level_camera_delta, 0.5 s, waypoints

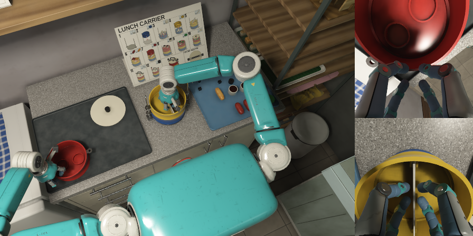R -34 1061 586, 0 100 1, -94 -1 35, 22, tips 0 -18 123, 17 0 123, 0 17 123, -17 0 123. L -488 1073 261, 2 100 2, 92 -2 40, 27, tips 0 20 123, 20 0 123, 0 -21 123, -21 0 123. Base. Camera 1156, 0 90 44, 100 0 0

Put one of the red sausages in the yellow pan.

R507400501500502500533t500484500i517500500m500517500r483500500 Lt500500500i501500500m500500500r500500500
